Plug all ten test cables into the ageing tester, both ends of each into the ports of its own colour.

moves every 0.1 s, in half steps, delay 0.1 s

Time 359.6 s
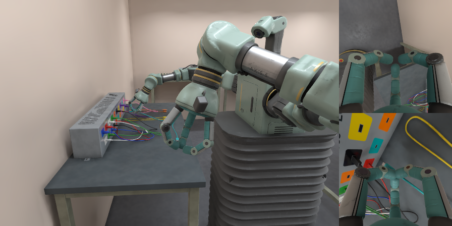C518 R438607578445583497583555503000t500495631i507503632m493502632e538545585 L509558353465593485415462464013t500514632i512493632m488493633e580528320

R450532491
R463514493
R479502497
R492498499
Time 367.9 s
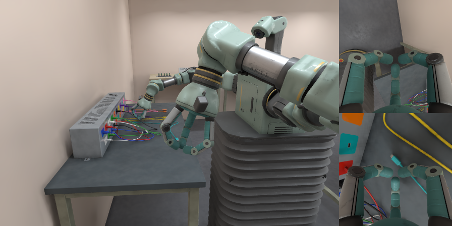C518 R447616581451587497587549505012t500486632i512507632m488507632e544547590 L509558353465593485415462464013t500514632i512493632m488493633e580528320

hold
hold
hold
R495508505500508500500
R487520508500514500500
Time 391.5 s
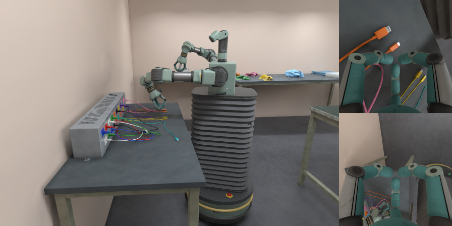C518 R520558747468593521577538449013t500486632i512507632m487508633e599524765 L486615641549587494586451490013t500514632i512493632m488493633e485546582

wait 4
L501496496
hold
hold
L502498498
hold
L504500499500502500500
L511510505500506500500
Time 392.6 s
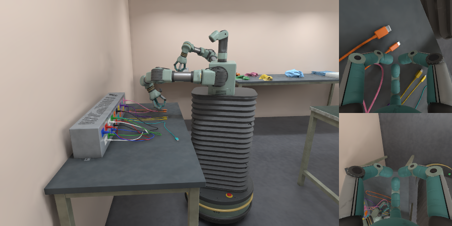C518 R520558747468593521577538449013t500486632i512507632m487508633e599524765 L485615641549587494586451490013t500514632i512493632m488493633e485546582

L516520510500510500500
L518532512500512500500
L516536510500512500500
L511534507
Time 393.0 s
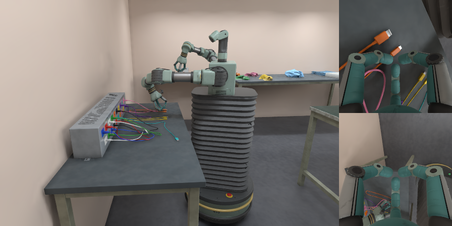C518 R520558747468593521577538449013t500486632i512507632m487508633e599524765 L487619643549587491586451485013t500514632i512493632m488493633e485548584

L506526501t500496500i497502500m503502500
L502516500502502502500t500495500i496502500m504503500
L502510498t500495500i496503500m504503500
L500506498t500495500i496503500m504503500
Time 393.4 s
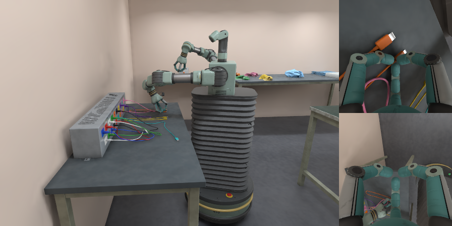C518 R520558747468593521577538449013t500486632i512507632m487508633e599524765 L488624643548587490585451483006t500511633i510494633m490495633e486551586

L500504498500500500500t500495500i496502500m505502500
Li500499500m500499500
L500506498t500499500i498500499m502500499
Lt500493495i488506491m512506491
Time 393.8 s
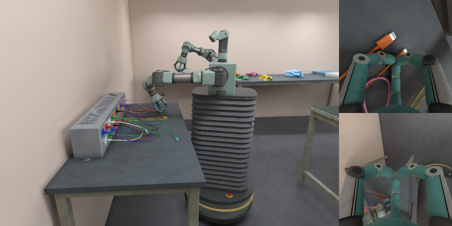C518 R520558747468592521577538449013t500486632i512507632m487508633e599524765 L488624643548587490585451483003t500508633i508495633m491495634e486551587

Lt500486489i480512482m520511482
Lt500481485i475514474m525514474
hold
L504500497
L504498497
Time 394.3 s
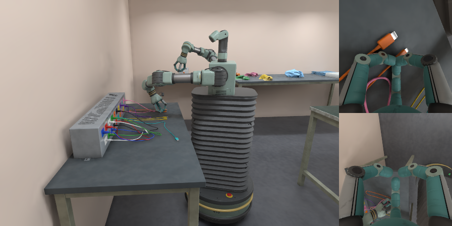C518 R520558747468593521577538449013t500486632i512507632m487508633e599524765 L487624644548587490586451483000t500506631i506497632m493498632e486551587

L504496497
L504494497
L504492497
Lm525512475
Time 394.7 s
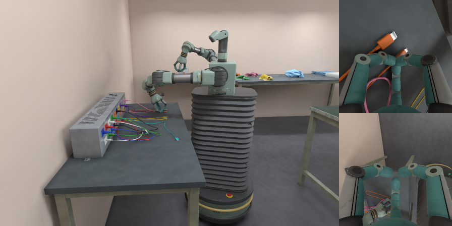C518 R520558747468593521577538449013t500486632i512507632m487508633e599524765 L488624644548587490585451482000t500506631i506497632m493498632e486551587

L501490496
L501488496
L502480498
L504474497
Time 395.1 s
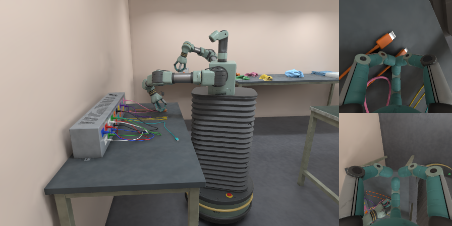C518 R520558747468593521577538449013t500486632i512507632m487508633e599524765 L488623643548587490585451483000t500506631i506497632m493497632e486551587

L502466498
L502464498
L502468498
L504476497
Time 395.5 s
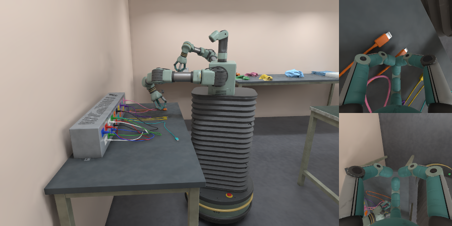C518 R520558747468593521577538449013t500486632i512507632m487508633e599524765 L488617643548587490585451483000t500506631i506497632m493497632e486547586

L502484498
hold
hold
hold
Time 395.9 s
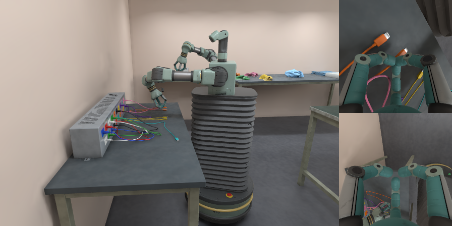C518 R520558747468593521577538449013t500486632i512507632m487508633e599524765 L488615643548587490585451483000t500506631i506497632m493497632e486546586

L508492487500490500500
L513486476500480500500
L517482465500466498500
L517480461500458498500
L519480459500452498500
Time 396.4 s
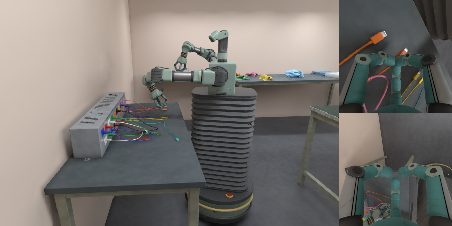C518 R520558747468593521577538449013t500486632i512507632m487508633e599524765 L489613640549587496587451494000t500506631i506497632m493497632e485546576

L518478457500452498500
L520474453502452498500
L519472449502452498500
L517470447502450500500
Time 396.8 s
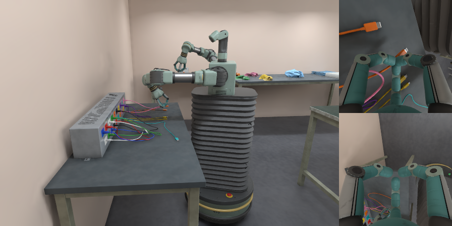C518 R520558747468593521577538449013t500486632i512507632m487508633e599524765 L492610634549587509585450515000t500506631i506497632m493497632e485547563

L515470445500450498500
L511468446500450498500
L509468446500452498500
L505468447500452498500
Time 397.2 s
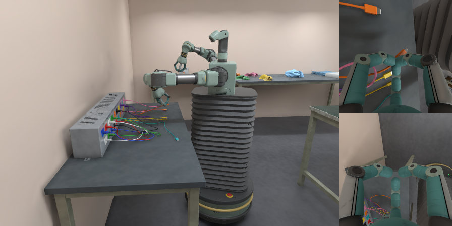C518 R520558747468593521577538449013t500486632i512507632m487508633e599524765 L494605625544586525575449542000t500506631i506497632m493497632e490547541

L503468447502452498500
L499466446502450498500
L497466448502450500500
L491466449500452500500
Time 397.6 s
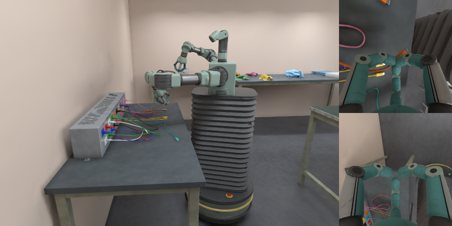C518 R520558747468593521577538449013t500486632i512507632m487508633e599524765 L494600616536586537559448562000t500505631i506497632m493497632e497546526

L487468451500452500500
L479470452500452500500
L475474453502452498500
L470476458502452498500
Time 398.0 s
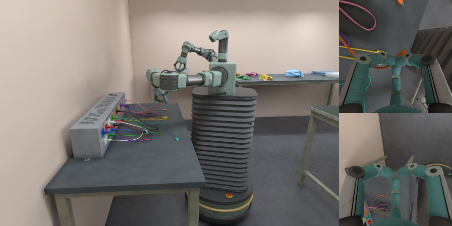C518 R520558747468593521577538449013t500486632i512507632m487508633e599524765 L491595609525586545542448575000t500505631i506497632m493497632e503545517

L466478460502452500500
L461482465500452500500
L457484468500452500500
L453488470502450500500
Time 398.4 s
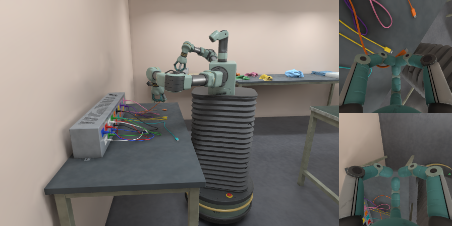C518 R520558747468593521577538449013t500486632i512507632m487508633e599524765 L484591602510585552516447584000t500505631i506497632m493497632e510545508

L452490474502450500500
L452492476502450500500
L451494481500452500500t500483485e507494493
L449496483500452502500e504492497
